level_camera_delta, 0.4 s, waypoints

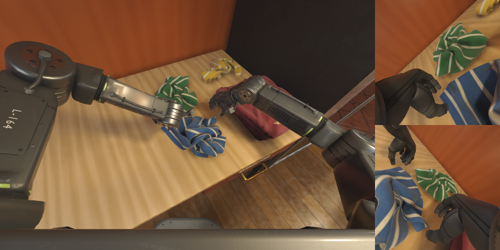R 128 515 441, 0 100 0, -65 0 76, 38, tips 13 14 104, 18 65 105, 3 65 105, -11 66 102, -23 67 92. L -90 546 390, 0 100 0, 52 0 -85, 33, tips 13 -17 104, 18 -63 105, 3 -62 105, -11 -63 102, -23 -65 92. Base. Head 0 54. Camera 1373, 0 82 58, 100 0 0

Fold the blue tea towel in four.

R499540502500500500499t500500500i500500501m500500500r500500500l500500500 L498535501500500500501t500500500i500499500m500500500r500500500l500500500 B500500500 E500500
